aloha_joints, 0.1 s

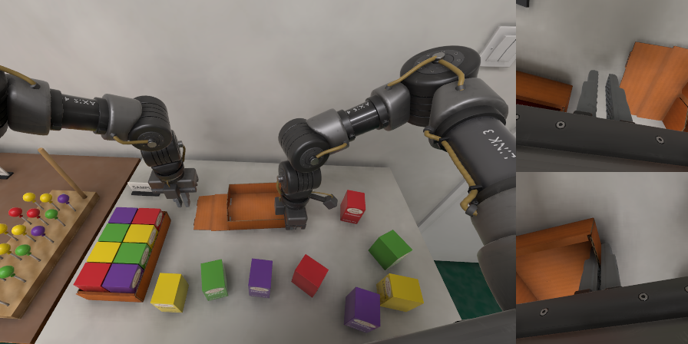R joints 96 21 -116 118 -66 -6 102, 432 -157 17, 1 0 -100, -99 13 -1, 1. L joints 104 11 -128 92 -55 13 -17, 544 132 39, 0 0 -100, -13 -99 0, 12. Torso joints 687. Base. Head -10 47. Camera 126 -14 582, 67 -12 -73, -18 -98 0
[1.820, 0.186, -2.226, 1.612, -0.956, 0.218, -0.290, 0.11, 1.683, 0.363, -2.031, 2.052, -1.152, -0.103, 1.773, 0.01, 0.687, 0.000, 0.000, 0.000, -0.177, 0.822]

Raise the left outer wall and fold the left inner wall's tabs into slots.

[1.754, 0.193, -2.190, 1.574, -0.988, 0.179, -0.326, 0.33, 1.659, 0.361, -2.041, 2.031, -1.140, -0.116, 1.755, 0.00, 0.687, 0.000, 0.000, 0.000, -0.177, 0.822]
